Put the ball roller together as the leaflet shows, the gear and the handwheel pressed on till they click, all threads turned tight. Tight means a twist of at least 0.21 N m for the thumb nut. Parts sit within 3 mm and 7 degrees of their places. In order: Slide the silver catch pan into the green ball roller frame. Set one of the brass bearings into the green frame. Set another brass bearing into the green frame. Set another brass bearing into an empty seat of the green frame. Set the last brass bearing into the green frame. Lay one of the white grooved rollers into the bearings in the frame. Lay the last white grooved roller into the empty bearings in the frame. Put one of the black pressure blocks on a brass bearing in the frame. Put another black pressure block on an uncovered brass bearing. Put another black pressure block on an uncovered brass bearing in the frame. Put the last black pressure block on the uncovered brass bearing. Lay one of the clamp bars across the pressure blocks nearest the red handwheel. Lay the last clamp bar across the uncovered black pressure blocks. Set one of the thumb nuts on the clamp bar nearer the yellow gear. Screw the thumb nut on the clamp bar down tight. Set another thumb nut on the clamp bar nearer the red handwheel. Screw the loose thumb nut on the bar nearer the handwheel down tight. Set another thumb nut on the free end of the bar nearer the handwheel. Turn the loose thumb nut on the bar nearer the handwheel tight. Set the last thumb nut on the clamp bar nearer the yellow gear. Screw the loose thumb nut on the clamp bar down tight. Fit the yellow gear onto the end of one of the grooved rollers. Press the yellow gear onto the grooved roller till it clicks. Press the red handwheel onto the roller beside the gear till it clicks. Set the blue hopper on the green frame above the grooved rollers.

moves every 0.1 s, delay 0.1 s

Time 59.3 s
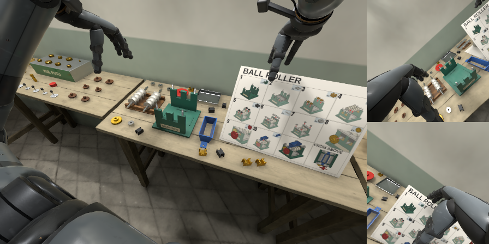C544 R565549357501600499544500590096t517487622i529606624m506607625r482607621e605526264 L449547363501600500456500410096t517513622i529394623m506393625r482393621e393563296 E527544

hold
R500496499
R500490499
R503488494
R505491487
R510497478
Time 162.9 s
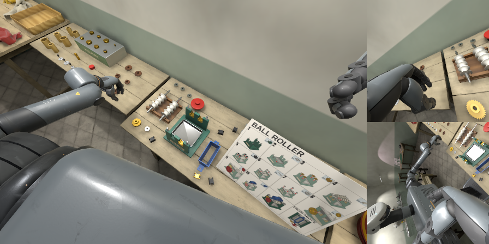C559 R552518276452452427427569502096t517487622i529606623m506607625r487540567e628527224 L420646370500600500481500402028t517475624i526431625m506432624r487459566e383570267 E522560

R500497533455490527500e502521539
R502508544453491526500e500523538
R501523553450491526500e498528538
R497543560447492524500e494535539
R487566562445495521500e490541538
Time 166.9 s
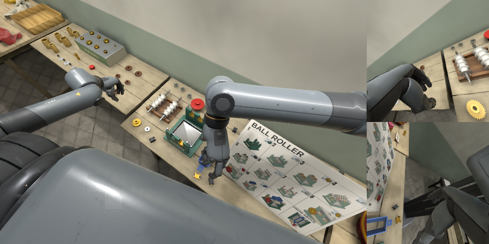C559 R520620286475597495534504406096t517487622i529606623m506607625r487540567e603556280 L420646370500600500481500402028t517475624i526431625m506432624r487459566e383570267 E522560

R492495491495487503500
R494496493496489502500
R496497494497492502500
R498498496498495501500
R499499498
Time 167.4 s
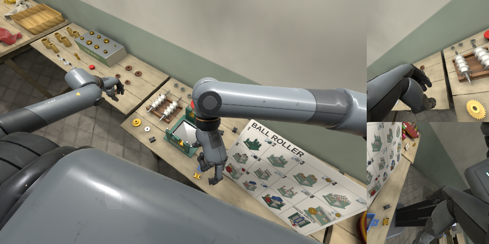C559 R518619282473595485548500412096t517487622i529606623m506607625r487540567e598558283 L420646370500600500481500402028t517475624i526431625m506432624r487459566e383570267 E522560

hold
hold
hold
R500496500
R501494500500502501500t500503501i500498501m500497500
R501503500500505501500t500504501m500498500
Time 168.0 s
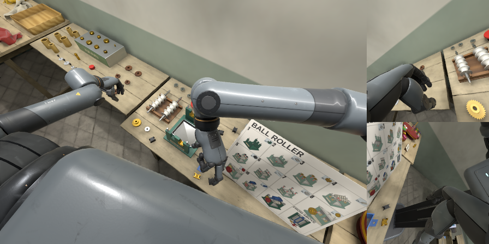C559 R518617282473595486548500412096t517487622i529606623m506607625r487540567e599557282 L420646370500600500481500402028t517475624i526431625m506432624r487459566e383570267 E522560

R501514499499508500500t500513503i500494502m500493501r500501498
R500519499499509500500t500503501i500497501m500496500r500501500
R500520500500509500500t500510502i500494501m500496500r500500499
R500520500501509500500t500517502i499491502m500493500r500500498
R501520499500509500500t500502499i500498499m500497499r500499501
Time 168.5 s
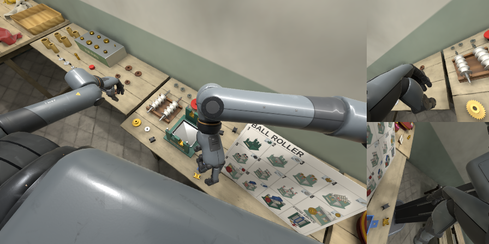C559 R518626282471595489534500406085t517498625i528598626m506600625r487541566e601562279 L420646370500600500481500402028t517475624i526431625m506432624r487459566e383570267 E522560

R501520499500509500500i500503498m500497500
R501520499500509500500t500494498i501506497m500497500r500500502e505507494
R500520499500509500500e504506495
R500520500500510500500t500504500i500500498m500495500
R500519500500510500500i500499499m500496500
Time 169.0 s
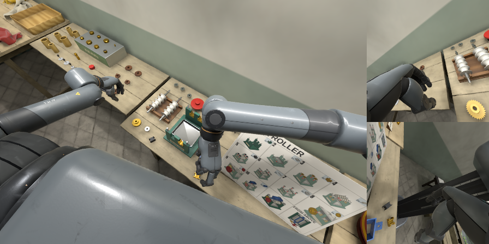C559 R518638282469595495515499401078t517500624i528596625m506594625r487540567e603567276 L420646370500600500481500402028t517475624i526431625m506432624r487459566e383570267 E522560

R501519499501509500500t500505500i500496500m500495500
R501519499501509500500i500495500m500496500
R501520499500509500500t500504500i500495500m500495500
R500520500500509500500t500504500i500495500m500496500
R500520499500509500500t500504500i500495500m500495500
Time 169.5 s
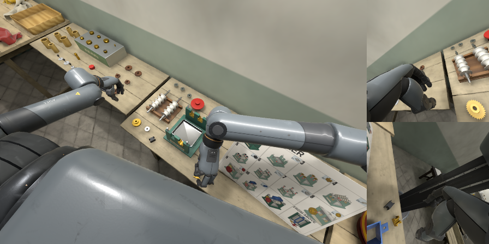C559 R518647282469595500500500400066t517506624i528590625m506587625r487540567e605573272 L420646370500600500481500402028t517475624i526431625m506432624r487459566e383570267 E522560

R500520499500509500500t500504500i500495500m500496500
R500519499500509500500t500504500i500495500m500495500
R500519499500509500500t500504500i500495500m500496500
R501520500501509500500t500504500i500495500m500495500
R501520500501509500500t500504500i500495500m500496500e502507493
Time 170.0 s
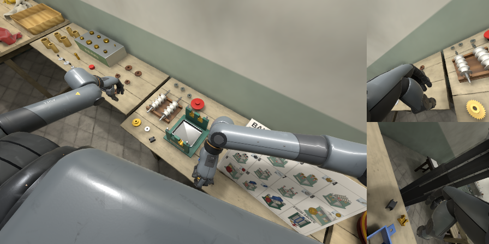C559 R518660282470595506481500402052t517512624i527582625m506580625r487540567e606578267 L420646370500600500481500402028t517475624i526431625m506432624r487459566e383570267 E522560

R500519500500509500500t500504500i500495500m500495500e501507494
R500520499500510500500t500504500i500495500m500496500e501508493
R500519499500509500500t500504500i500495500m500497500
R500517500500506500500t500504500
R500515499500503500500t500505499i500497499m500497499
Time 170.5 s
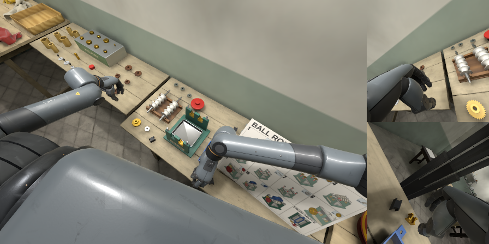C559 R518670282471595510465500406040t517518624i526575625m506574625r487540567e606583264 L420645370500600500481500402028t517475624i526431625m506432624r487459566e383570267 E522560

R500509499t500513498i500494499m500493498r500500497
Rt500501500i500499500m500499500r500499500
Ri500501501m500502501r500500501
hold
hold
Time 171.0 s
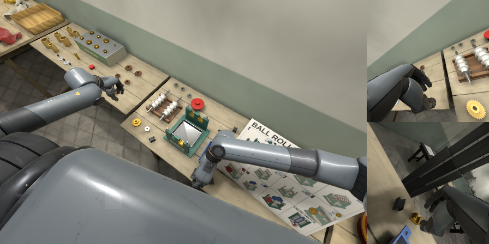C559 R518672282471595511465500407035t517521623i526573625m506573625r487540567e605584263 L420646370500600500481500402028t517475624i526431625m506432624r487459566e383570267 E522560

R500506501501500501500
R500512501501499501500t500501500i500499500m500499500
R500517500
R500518500t500503500i500497500m500497500
R500515500t500505499i500497499m500498499r500500499
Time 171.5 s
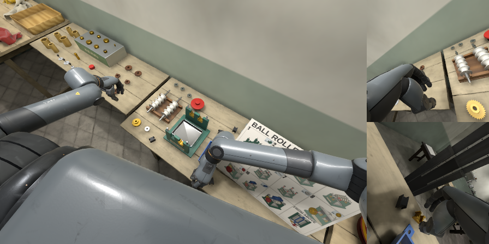C559 R518679282470595511465500406034t517522623i526572625m506572625r487540567e603587263 L420646370500600500481500402028t517475624i526431625m506432624r487459566e383570267 E522560

R501509500t499501500i500498500m500498500r500500499
R500504499t500504499i500497499m500497499
R500502499t501510498i500494499m500495499r500500497
Rt500499500i500501500m500500501r500500501
Rt499498501i500500501m500499501r500500501
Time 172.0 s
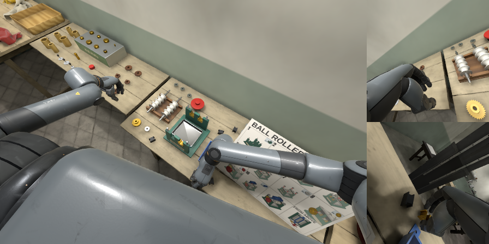C559 R518682282470595511465500406021t518529622i525567624m506567624r487540565e602589263 L420646370500600500481500402028t517475624i526431625m506432624r487459566e383570267 E522560

R500499500t499499502i500498501m500496501
Rt500502501
Rt500505500i499494500m500494500
Rt500506500i499494500m500494500
Ri499494500m500494500
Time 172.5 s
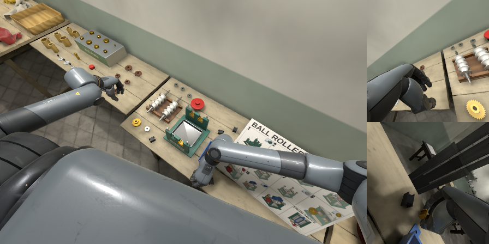C559 R518681282470595511465500406016t517530624i525563625m506562625r487540566e602588263 L420646370500600500481500402028t517475624i526431625m506432624r487459566e383570267 E522560

Rt500499500i500499500m500497500
Rt501508497i500496498m500497498r500500499
Rt502516495i499492497m500494497r500500497
Rt503522492i499489496m500492495
Rt501514496i499493498m500495497r500500497
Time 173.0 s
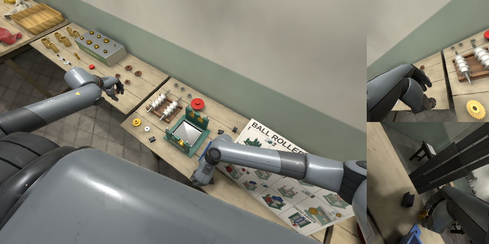C559 R518681282470595511465500406012t517531623i525561625m506559625r487540565e602588263 L420646370500600500481500402028t517475624i526431625m506432624r487459566e383570267 E522560

Rr500500497
Ri499492498
Rr500500497
hold
Rt502513496r500500497
hold
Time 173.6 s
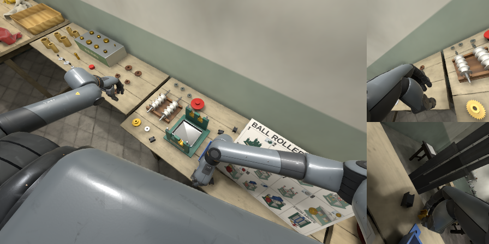C559 R518681282470595511465500406012t516532623i525561625m506559624r487540558e602588263 L420646370500600500481500402028t517475624i526431625m506432624r487459566e383570267 E522560

hold
Rr500501499
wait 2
R499492500r500501499
R495483500500501500500
R485479502500503500500
R474478503500504500500
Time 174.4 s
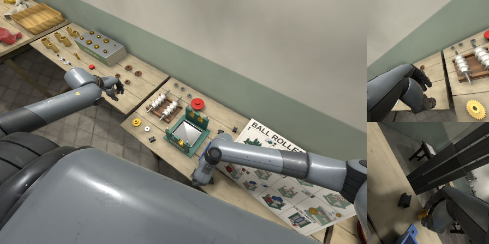C559 R516677282471595511464500407012t516532623i525561625m506559624r487542557e603587263 L420646370500600500481500402028t517475624i526431625m506432624r487459566e383570267 E522560

R463476504500505500500t502515496i499491497m500494498r500501500
R458475506500506500500t503517494i499490496m500493497e482500518
R462475513500506500500t503519494i499489496m500492497
R468476520500505500500
R476475530500505500500
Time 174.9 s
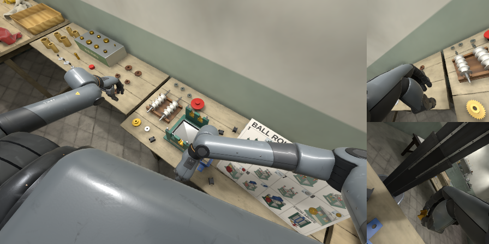C559 R497663287472595514455500411011t517532623i525561625m506559624r486543557e594586272 L421645370500600500481500402028t517475624i526431625m506432624r487459566e383570267 E522560

R483475538500506501500
R490477544500507501500
R495479547500507500500
R499481546500506500500
R500483542500505500500
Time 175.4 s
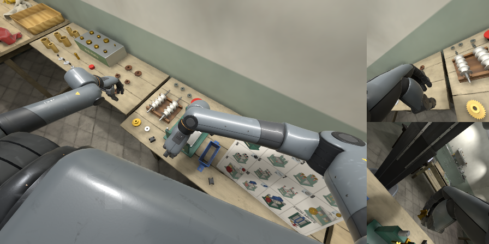C559 R489650312475595517444500417011t517532623i525561625m506559624r486543557e585582280 L420645370500600500481500402028t517475624i526431625m506432624r487459566e383570267 E522560

R499488531500504500500
R499494521e492494506
R500503512501502500500e494497504
R501508506
R501507502
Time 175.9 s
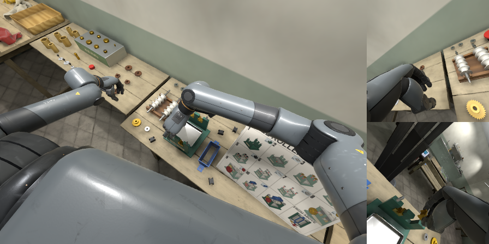C559 R489649323476595518440500420011t517532623i525561625m506559624r486543557e581581283 L420646370500600500481500402028t517475624i526431625m506432624r487459566e383570267 E522560

hold
hold
hold
hold
R500501500500498500500
R500502500499494501500
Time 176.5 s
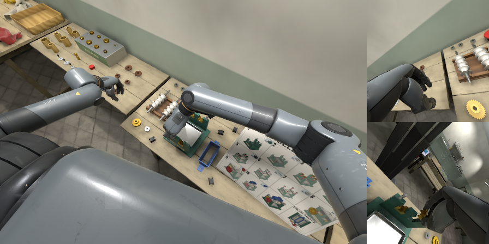C559 R489650323475595518442500418011t517532623i525561625m506559624r486543557e580581283 L420646370500600500481500402028t517475624i526431625m506432624r487459566e383570267 E522560

R500502500499491501500
R500503500499490500500
R500503501499493500500
R500502500
R501503499500499500500
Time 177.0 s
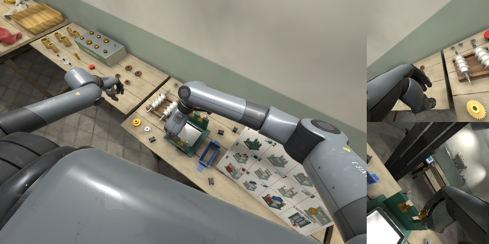C559 R489652323472595513452498412011t517532623i525561625m506559624r486543557e576581284 L421646370500600500481500402028t517475624i526431625m506432624r487459566e383570267 E522560

R501504499
R500505500
R500506500
R500506499
R500505500
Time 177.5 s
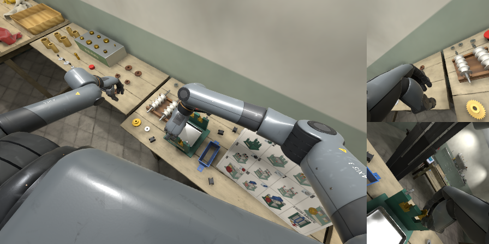C559 R489655323472595513453498412011t517532623i525561625m506559624r486543557e574583284 L420646370500600500481500402028t517475624i526431625m506432624r487459566e383570267 E522560

R500505500
R501505499
R501505499
R500506500
R500506500
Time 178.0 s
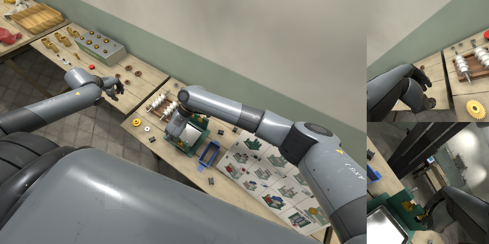C559 R489658323472595513452498412011t517532623i525561625m506559624r486543557e573584283 L420646370500600500481500402028t517475624i526431625m506432624r487459566e383570267 E522560

R500505500
R500505499
R500505499
R500506500
R500506500t502512496i499492497m500496498r500500499
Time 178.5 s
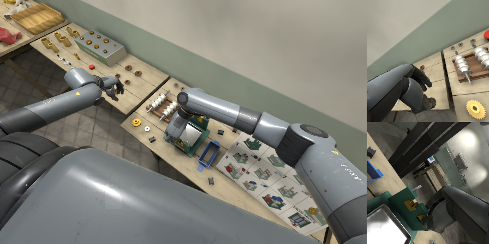C559 R489661323472595513453498412011t517532623i525561625m506559624r486543557e572585283 L420646370500600500481500402028t517475624i526431625m506432624r487459566e383570267 E522560

R501505500
R500504499
R500504499
hold
R500501500t502514496
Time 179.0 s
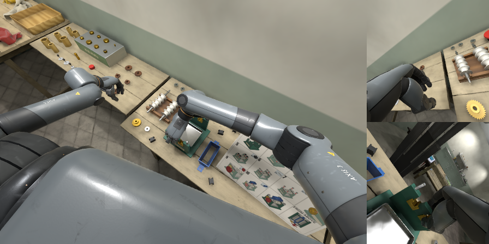C559 R489663323472595513452498412011t516532623i525561624m506559624r486543556e571586283 L420646370500600500481500402028t517475624i526431625m506432624r487459566e383570267 E522560

Ri499491497m500495498
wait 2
Rt501507498i500496499m500498499
R501502500t500499500i500501500m500501500
Ri500501500
Rt500498500i500502500m500502500
R500501500t500498500i500502500m500502500
Rt500496500i500504500m500504500
Rt501494500i500505500m500507500r500498504
